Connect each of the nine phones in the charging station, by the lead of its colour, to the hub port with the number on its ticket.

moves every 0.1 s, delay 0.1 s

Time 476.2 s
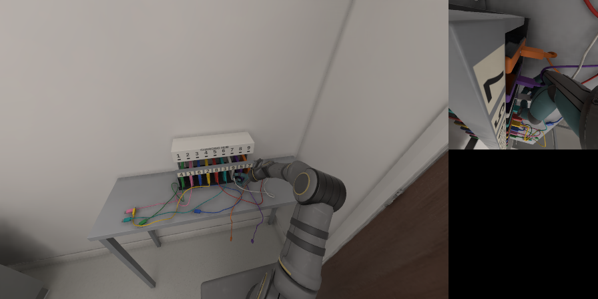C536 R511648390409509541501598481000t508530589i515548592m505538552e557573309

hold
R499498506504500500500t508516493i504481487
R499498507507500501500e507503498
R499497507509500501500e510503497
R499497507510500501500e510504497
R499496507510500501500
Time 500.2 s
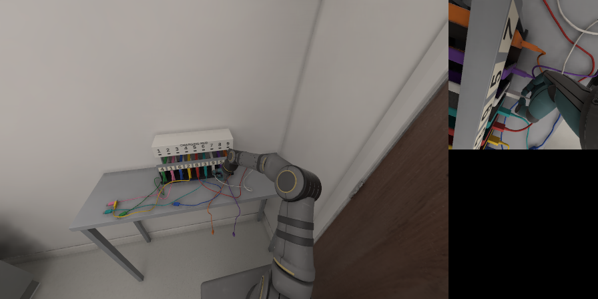C536 R486648394413541528540591492000t513532589i516544592m506538553e548576316

hold
hold
hold
R498500508t503507497i502490495
R498500509t503508497i502490494
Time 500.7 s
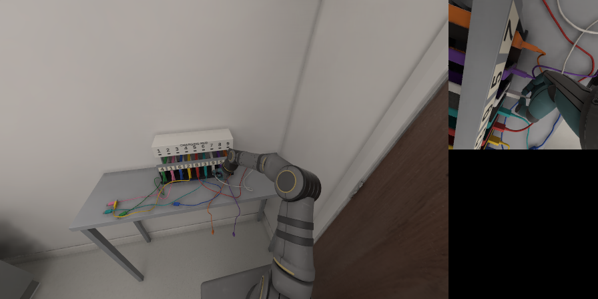C536 R486648394413541528540591492000t513532589i516544591m506538553e548576316

R498500509m500500499
R498499510
R497499510
R497498511
hold
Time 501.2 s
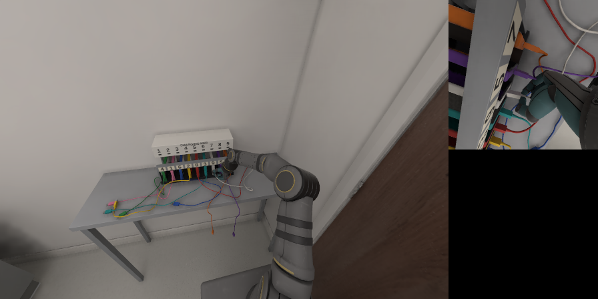C536 R486649395413541528540591492000t513533589i516544591m506538552e547577317

hold
hold
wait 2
R499499507
R500499506
R500499504
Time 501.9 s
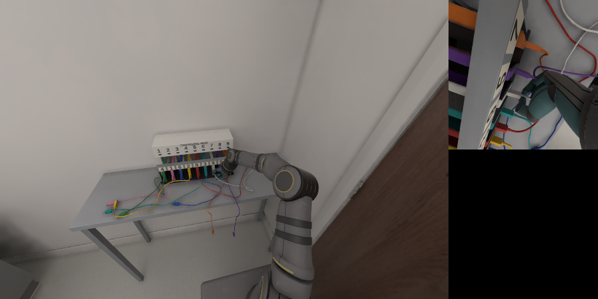C536 R485649395413541529540591492000t513533589i516544591m506538552e547577317

R500499503
R500500501
R501500501
R501500501
hold
hold
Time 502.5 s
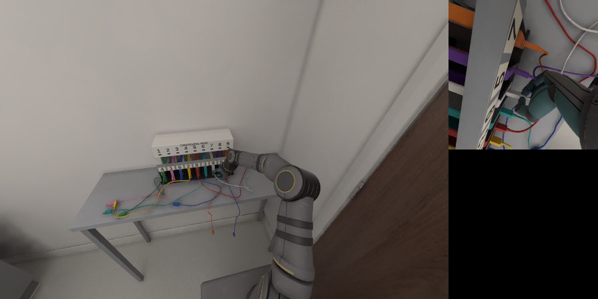C536 R486649394413541528540591493000t514533589i516543592m506538552e548576315

R500500501500500500500
hold
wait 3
Rt501504498i501494496m500500502
Rt501497500i500504499m500499506
R501499500t500490501i498512500m500500507
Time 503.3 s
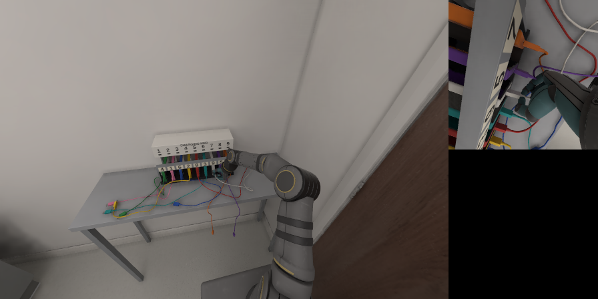C536 R486649394413541529540591492000t514532589i516543591m506538553e548576315

R502499500t500489502i498514500m500499504
R504498499t500489502i498513501m500498504
R507496497t500495501i499509500m500500504
R511492496t500499500i499504500
R512485494i500499500
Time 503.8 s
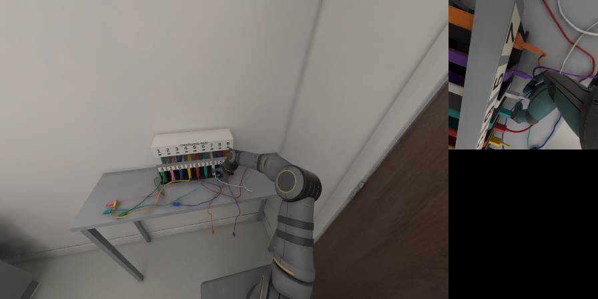C536 R487648393413541529540591493015t514520591i514560592m506536561e549575314

R510478494i500497500
R508469494500499499500
R509463496501498498500
R518468501504496493500i500499500
R530479507507493487500
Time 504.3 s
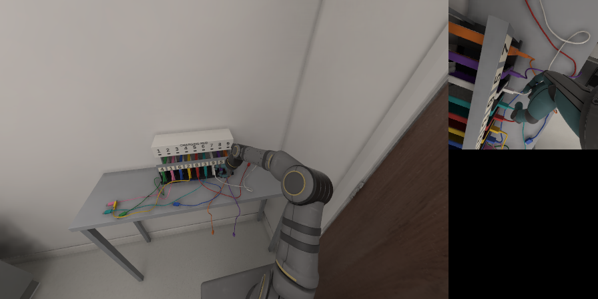C536 R492636391414542528542591494013t514521591i514558592m506537562e549569307

R542493514510490482500
R551503519512489478500e503501500
R554508522512489477500
R556510523513490476500
R555511524512490476500
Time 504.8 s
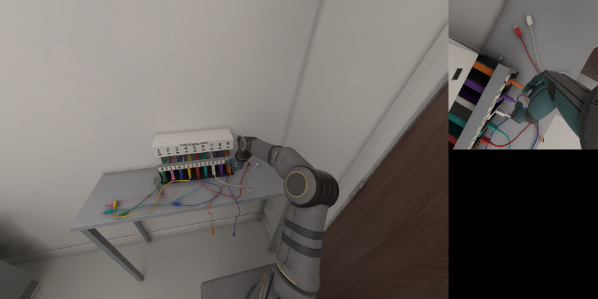C536 R512635398425561524565574515013t514521591i514557592m506537562e550568307

R554511524513490476500
R554511526513491476500
R553511527513492476500
R553510528513492476500
R553510529513492476500e502511511
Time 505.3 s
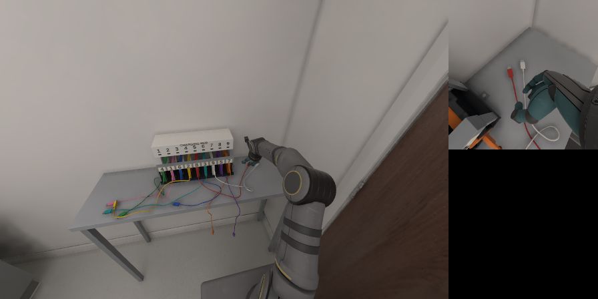C536 R536641409447580528583542537013t514521591i514557592m506537562e550571310

R552510530513493477500
R550511530513494478500
R540509525511495482500
R529507519508497486500
R516503511505499492500
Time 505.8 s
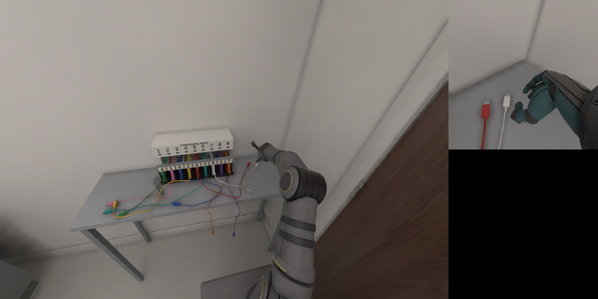C536 R558645421471587539586506551013t514521591i514557592m506537562e550577315

hold
hold
hold
hold
R499501501500492495500
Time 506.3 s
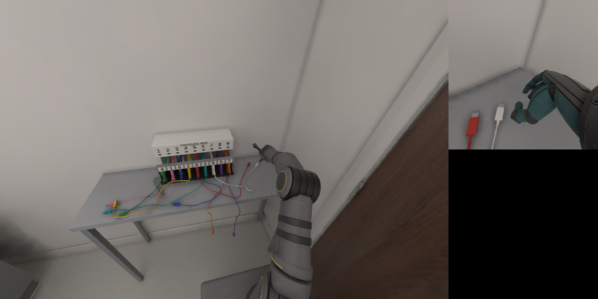C536 R561646424475587542586500551013t514521591i514557592m506537562e549577316

R498501502499484490500
R496502503498475484500
R495502503498470481500
R494503504498467479500
R494503504498466478500
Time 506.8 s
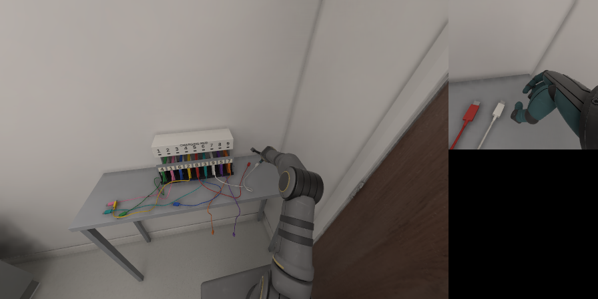C536 R560647424483593532561485578013t514521591i514557592m506537562e552578315

R493503504498466478500
R493503504499466478500
R494503503499466478500
R494503503499466477500
R493503503499466477500
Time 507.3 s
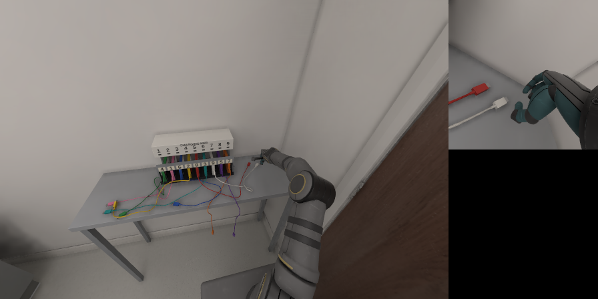C536 R557649426501597525507475597013t514521591i514557592m506537562e561583315

R493503503500466477500
R494504502500466477500
R494504502500465477500
R494504502500465477500
R493504502500466477500
